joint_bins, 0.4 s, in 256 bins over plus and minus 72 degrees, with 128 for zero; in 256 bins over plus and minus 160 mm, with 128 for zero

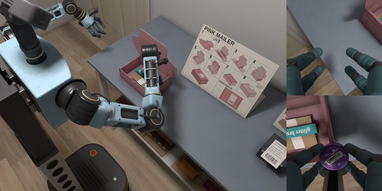R joints 45 26 -50 97 48 -105 151, 481 -119 923, 6 -1 -100, -18 -98 0, 33, tips 19 -25 130, 19 25 131, -19 27 131, -19 -27 131. L joints 0 62 -1 110 74 -64 71, 503 334 967, 49 -34 -81, -58 -82 0, 39, tips 19 28 131, 19 -28 131, -19 -28 131, -19 28 131. Torso joints 752. Base. Camera -100 -770 1981, 37 47 -80, 75 -66 -4

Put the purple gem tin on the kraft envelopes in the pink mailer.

136 105 119 105 122 133 121 42 128 128 128 128 128 128 128 128 128 128 128 128 128 128 128 128 128 128 128 90 128 128 128 128 128 128 128 128 128 128 128 128 128 128 128 128
